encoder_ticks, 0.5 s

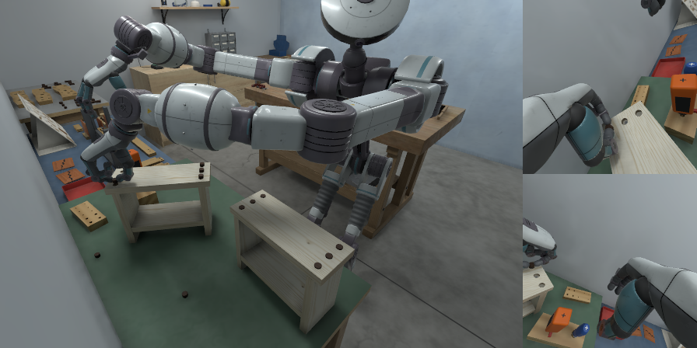R joints 132 81 -85 104 68 -79 39, 707 -569 357, 4 -8 -100, 95 -30 6, 70, tips 21 13 153, 30 103 155, 6 103 155. L joints 120 -6 -87 60 74 -60 28, 827 -361 223, 0 0 -100, -74 67 0, 2, tips 24 -41 133, 27 -71 136, 9 -55 81. Torso joints 423. Base. Camera 1047 360 646, -65 -54 -53, -64 77 0
3554,2964,1082,3231,2821,1153,2495,70,21,13,153,30,103,155,6,103,155,3414,1975,1060,2728,2887,1368,2365,2,24,-41,133,27,-71,136,9,-55,81,423,0,0,2048

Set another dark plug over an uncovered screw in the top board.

3554,2964,1082,3230,2821,1153,2495,70,21,13,153,30,103,155,6,103,155,3409,1974,1058,2727,2882,1373,2365,0,25,-44,132,28,-68,134,9,-54,82,423,0,0,2048
